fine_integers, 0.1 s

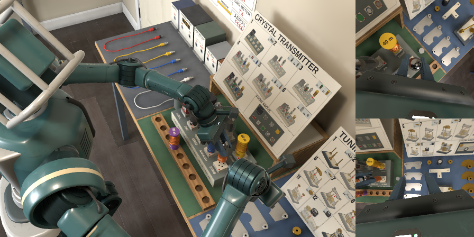R 519 -359 272, 54 12 -83, 21 -98 0, 48. L 529 -141 163, 32 -41 -86, -80 -60 -1, 26. Base. Camera 118 -671 1080, 27 59 -76, 91 -42 0
51930,-35897,27187,-29336,-3065,-8854,4809,52885,-14095,16313,25233,-12567,7082,2625,0,0,0

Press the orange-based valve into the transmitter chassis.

51925,-35905,27180,-29335,-3063,-8854,4809,52870,-14127,15343,25226,-12583,7077,1840,-5,14,1
